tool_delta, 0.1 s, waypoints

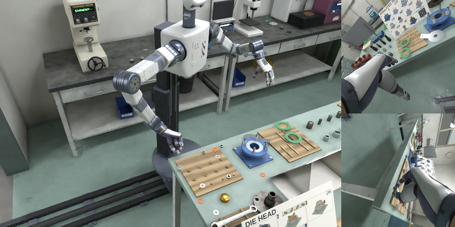R 32 1074 1047, 24 78 -58, 93 -1 37, 4, tips 16 33 124, 16 59 125, 6 44 67, -10 41 59, -21 41 54. L 576 889 1488, 0 100 0, -56 0 83, 96, tips 15 12 123, 21 -106 124, 4 -106 125, -13 -107 122, -28 -104 102. Base. Camera 1906, 0 61 79, 100 1 0

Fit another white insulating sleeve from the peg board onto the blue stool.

R479528492499512511496t501505499i501495499m500500500r500500500l500500500 L500500500501500500500 B500500500
